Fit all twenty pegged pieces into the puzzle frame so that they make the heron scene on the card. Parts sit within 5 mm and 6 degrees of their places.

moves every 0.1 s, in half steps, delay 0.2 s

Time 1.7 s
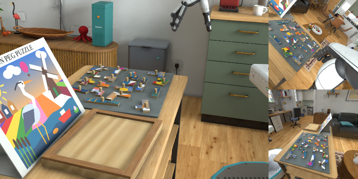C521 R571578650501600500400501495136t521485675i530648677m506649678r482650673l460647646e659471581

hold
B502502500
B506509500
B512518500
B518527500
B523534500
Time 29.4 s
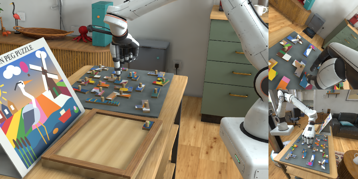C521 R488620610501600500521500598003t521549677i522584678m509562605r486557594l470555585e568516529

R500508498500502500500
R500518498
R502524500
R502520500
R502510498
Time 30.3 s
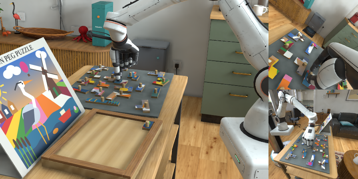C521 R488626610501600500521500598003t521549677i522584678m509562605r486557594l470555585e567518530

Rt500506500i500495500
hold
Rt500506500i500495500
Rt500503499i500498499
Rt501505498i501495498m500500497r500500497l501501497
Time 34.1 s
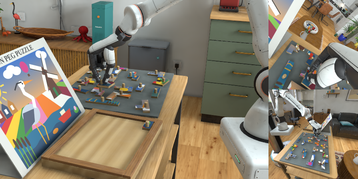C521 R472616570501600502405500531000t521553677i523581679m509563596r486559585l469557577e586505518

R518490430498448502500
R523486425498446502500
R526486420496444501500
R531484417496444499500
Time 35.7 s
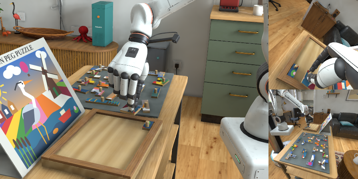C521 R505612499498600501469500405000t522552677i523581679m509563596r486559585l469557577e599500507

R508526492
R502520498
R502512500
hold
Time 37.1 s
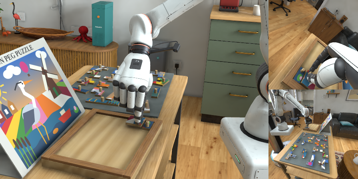C521 R508619495500600500478500402000t522552677i523581679m509563596r486559585l469557577e596501507

R509502504
R505504503
R502504500
hold
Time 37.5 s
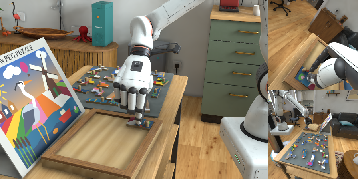C521 R509621495500600500478500402000t522552677i523581679m509563596r486559585l469557577e596501507

hold
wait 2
R502498500
hold
R502500500
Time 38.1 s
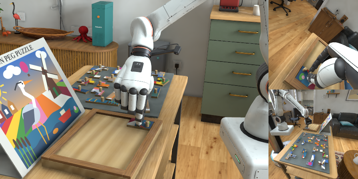C521 R509621496500600500478500402000t522552677i523581679m509563596r486559585l469557577e595501507

hold
R502502500
hold
hold
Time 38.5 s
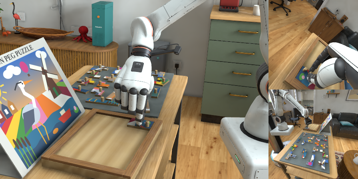C521 R509621496500600500478500402000t522552677i523581679m509563596r486559585l469557577e595501507

Rt500505498i501495498
Rt500502499i500498499
Rt500499500i500501500
Ri500501500
Rt500498500i500502500
Rt500498500i499502500
R500498500t500496500i499504500
Rt500497500m500500502r500500501l500500501
Rt500499500i500502500m500499505r500498504l500500502
Rt500501500m500498506r500497505l500500504
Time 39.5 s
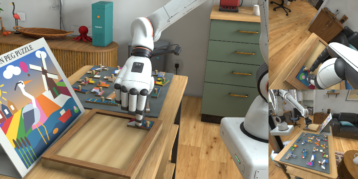C521 R509622495500600500478500402004t521548677i522583678m509563596r486559585l469557577e595501507

Ri500499500m499498505r500498504l500500502
Rm499500503r500500503l500500502
Rm499501503r500500503l501500502
Rr500500503
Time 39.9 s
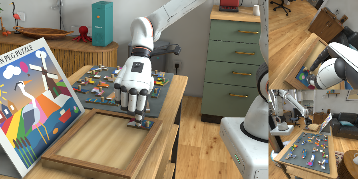C521 R509622495500600500478500402004t521548677i522585678m509561602r486556590l469557580e595501507

Rm500500502r500501502l501500502
R502492500m500500501l500499502
R502484500r500501501
R503474507500502500500
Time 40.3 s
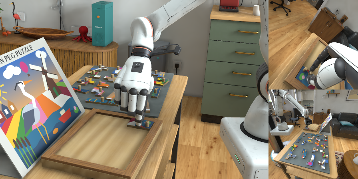C521 R509622495500600500478500402004t521548677i522584678m509562605r486556593l469557583e595501507

R503468515500506500500l501499501
R510472539500514500500
R517486569500524500500
R522494595500534500500
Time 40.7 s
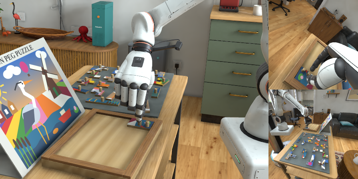C521 R509618496500600500477500403004t521548677i522584678m509562605r486557594l469556584e599500506

R523498606500540500500
R525506608500540498500
R526512611502540498500
R525514608502540498500
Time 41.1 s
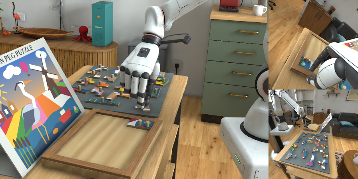C521 R513615515499600499454499411004t521548677i522584678m509562605r486557594l470555585e605499507

R525510608502540498500
R524508610502540498500
R524506610504540499500
R524502610504540499500
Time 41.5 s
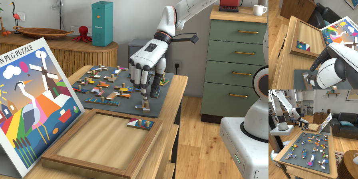C521 R519617539499600498429498429004t521548677i522584678m509562605r486557594l470555585e606499510

R525502608504540499500
R521504597504536499500
R518502582502530498500
R512504556502520498500
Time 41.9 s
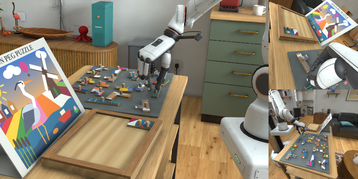C521 R524618562499600499412498453004t521548677i522584678m509562605r486557594l470555585e605500514

R507508530504512499500
R503510513
R502508502
R500504500
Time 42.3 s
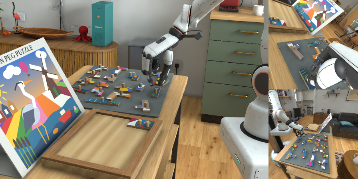C521 R527619575499600499405499469004t521548677i522584678m509562605r486557594l470555585e605500518

hold
hold
R498504500
R498510500500502500500
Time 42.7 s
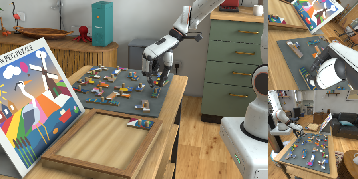C521 R527620576500600500405500469004t521548677i522584678m509562605r486557594l470555585e604501518

R498520500
R500526500
R500522500
R500512498
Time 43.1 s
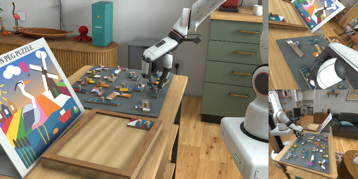C521 R527623576500600500405500470004t521548677i522584678m509562605r486557594l470555585e604501519

hold
hold
hold
R500500500t500507499i500494500
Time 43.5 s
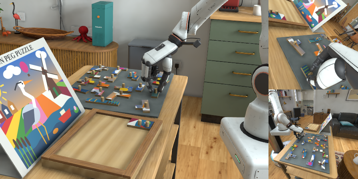C521 R527626576500600500405500470004t521548677i522584678m509562605r486557594l470555585e603501521

hold
Ri501494500
Rt500502499i501496498
Rt500504499i501494498m500500497r500500496l500501497
Rm500500495l501500496
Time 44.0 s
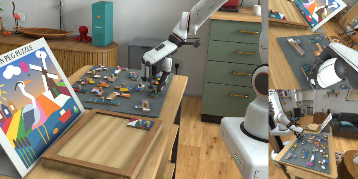C521 R526626576500600500405500470000t521551677i523581679m509562605r486557594l470555585e603501521

Rt501505499i501496499r500500496l501501496
Rm500500495r500500496l501501496
R502494498
R502488498t500505498m500500496r500501497l500501497
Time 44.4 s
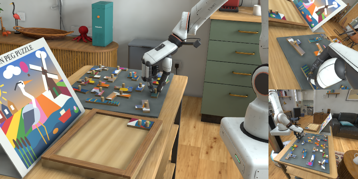C521 R526626576500600500405500470000t521551677i523580679m509562601r486557590l470556581e603501521

R500476500
R500466500i500495498r500502498
R500466498
R500476498
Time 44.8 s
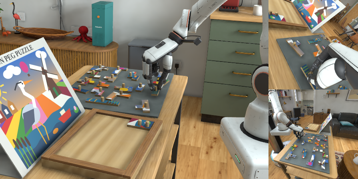C521 R527623576499600500405500470000t521551676i523581679m509562596r486558586l470558577e603501519

R500490500
R500496500
hold
hold
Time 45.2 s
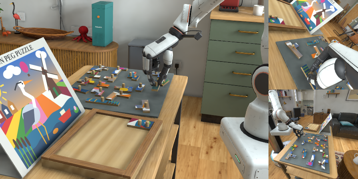C521 R527619576499600500405500470000t521551676i523580678m509562596r486559585l470558577e605500517

R491494486
R480488469500502500500
R472488444
R464492424500502500500
R461494401500504500500
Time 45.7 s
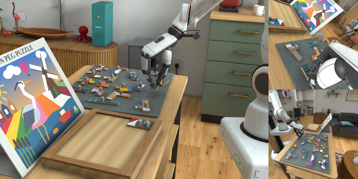C521 R524618573500600500404500470000t521551676i523580678m509562596r486559585l470558577e606500515

R462492389500504502500
R465486381500504502500
R468480378
R472480379500502502500
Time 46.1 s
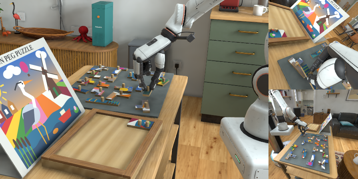C521 R517617557501600500404501473000t521551676i523580678m509562596r486559585l470558577e611499506

R476482380498502502500
R479488376497504503500
R479494376
R481498377498502502500
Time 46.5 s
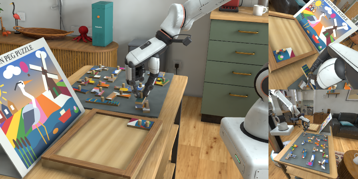C521 R511613531501600501403501475000t521551676i523580678m509562596r486559585l470558577e621499499

R481498377
R486498382498502502500
R487498386
R488498391496502501500t502505499i501496499m500500499
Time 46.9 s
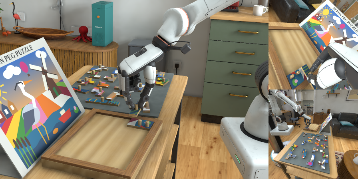C521 R505612501501600502403501477000t521551676i523580678m509562596r486559585l470558577e627499500

R488498391
R488498391498502502500
R489500387
R490500391
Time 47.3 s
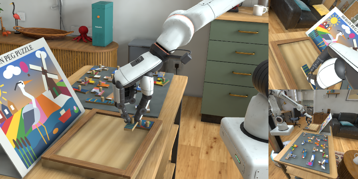C521 R502612477500600501402501479000t522551677i523581678m509562596r486559585l470558577e624499503

R490502401
R491506420496502501500
R495514439
R498520463498500502500
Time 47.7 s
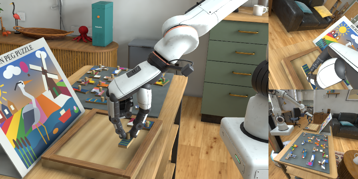C521 R500612456500600502402500479000t523552677i523581678m509562596r486559585l470558577e615499502

R500526484
R500524498
R501516504
R499508504
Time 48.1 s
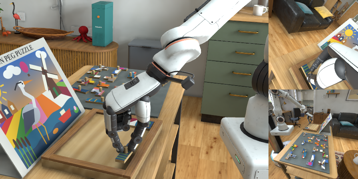C521 R499616444500600501402500480000t523552677i523581678m509562596r486559585l470558577e608499499

R500502502
Rt499504499
hold
hold
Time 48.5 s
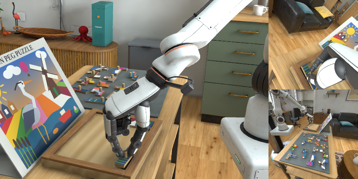C521 R499619444500600500402500480000t523552677i523581678m509562596r486559585l470558577e607499498

hold
hold
R501498504
hold
hold
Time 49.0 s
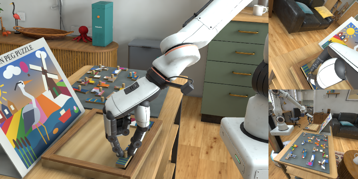C521 R499619444500600500402500480000t522551677i523581678m509562596r486559585l470558577e607499498

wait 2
R500500502
R499500504
R499502504
R500504502
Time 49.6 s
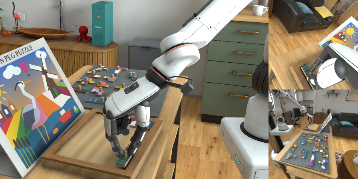C521 R499619445500600500402500480000t522551677i523581678m509562596r486559585l470558577e607499498

R502508500
R502506498
R505504497t501505499
R505502495
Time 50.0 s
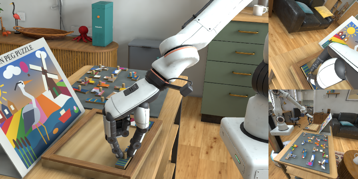C521 R499620445500600500402500480000t522551677i523581678m509562596r486559585l470558577e607499498

R505504497
R502504500
hold
hold
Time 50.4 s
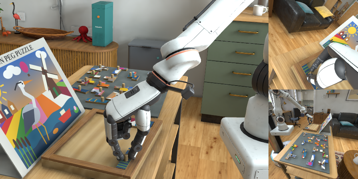C521 R499622444500600500402500480000t522552677i523581678m509562596r486559585l470558577e606499497

Rt501504499i500496499
Rt500501500i500499500
Rt500499500i500501500
Rt500499500i500501500
Rt500498500i500502500
Rt500498500i500503500
Rt500498500
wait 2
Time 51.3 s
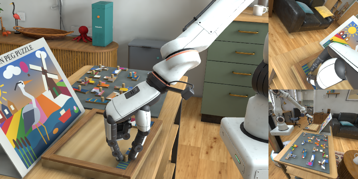C521 R499622444500600500402500480003t522549677i523583679m509562596r486559585l470558577e606499497

hold
Rt501499500
hold
Rt500499500
R500490502
R502482502
R500470508t499501500m500500503r500500503l500499502
R495464521i499500500m500500507l501498504
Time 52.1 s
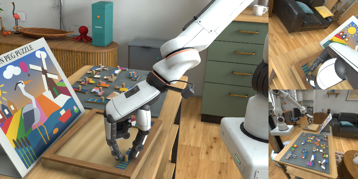C521 R499621444499600500402500480005t522547677i523584679m509562596r486559585l470558577e606499497

R487472550m500500508l500498506
R480486581m500499505r499500503l501498504
R475496601m500500503r499500503l500500503
R471496610
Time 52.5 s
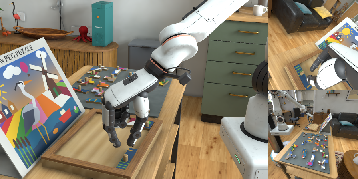C521 R497615452499600500402500480004t521548677i522584679m509562603r486559588l470555582e610499500

R470498614r500500502l500501501
R468500616m500500501r500499502
R467500620
R467498618
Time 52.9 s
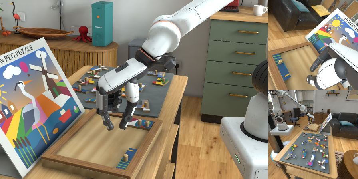C521 R492614472500600499402500480004t521548677i522584679m509562605r486559591l469555584e611499501

R467500620r500499501
R464500621
R462500621
R463500617
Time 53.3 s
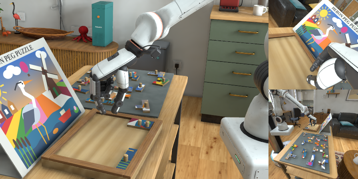C521 R483614501500600499402500480004t521548677i522584679m509562605r486557593l469556584e605499503

R461502616
R460502614
R458506614502502500500
R457512617
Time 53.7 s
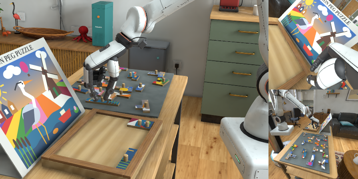C521 R475615526500600499402500480004t521548677i522584679m509562605r486557594l469556584e594501508

R456514613
R453510610503502503500
R448506611
R445502607
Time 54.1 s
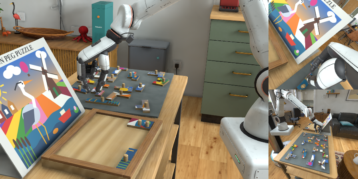C521 R465617551501600499402500481004t521548677i522584679m509562605r486557594l469556584e581507519

R446500592502502502500
R451500573
R464500549
R477504530
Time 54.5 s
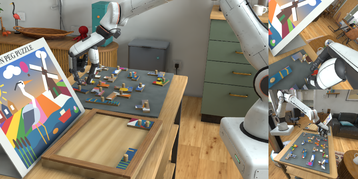C521 R454619571501600499402500481004t521548677i522584679m509562605r486557594l469556584e568518531

R487506511
R495506503
R500502498
hold
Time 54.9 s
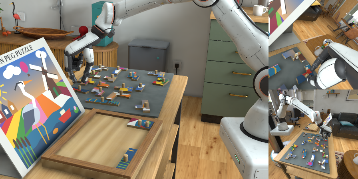C521 R448620579500600500402500482004t521548677i522584679m509562605r486557594l469556584e562524536

hold
hold
hold
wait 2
R501496496
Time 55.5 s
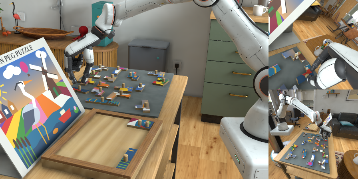C521 R448621579499600500402500482004t521548677i522584679m509562605r486557594l469556584e563524536

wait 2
R502498498
hold
R502500498
R504502499500502500500
R504510499
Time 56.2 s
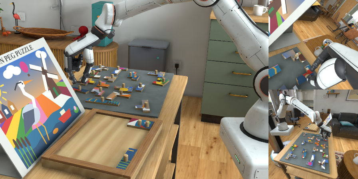C521 R448620579499600500402499482004t521548677i522584679m509562605r486557594l469556584e563524536

R502520500
R502526500
R502520498
R502510498
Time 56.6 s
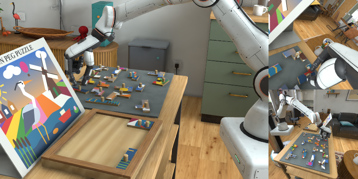C521 R448624579500600500402500483004t521548677i522584679m509562605r486557594l469556584e562524536

hold
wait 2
Rt500505500i500495500
Rt500506500i501493500
Rt500506500i501493500
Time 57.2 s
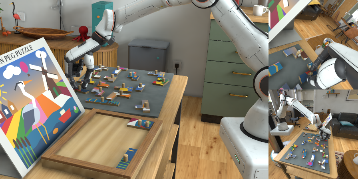C521 R448626579500600500402500483004t521548677i522584679m509562605r486557594l469556584e562525537

Rt500503499i501496499
Rt501505498i501494498m500500497r500500497l501500498
Ri501494497m500499495r500500496l501501496
Rr500500496
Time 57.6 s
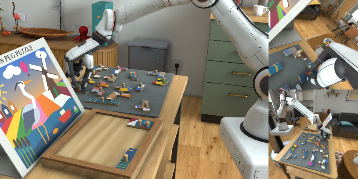C521 R448626579500600500402500483000t521551678i523581680m509562605r486557594l469556584e562525537

Rm500500495r500500496l501501496
R502496498
R502488498m500501496r500501497l500501497
R502478498
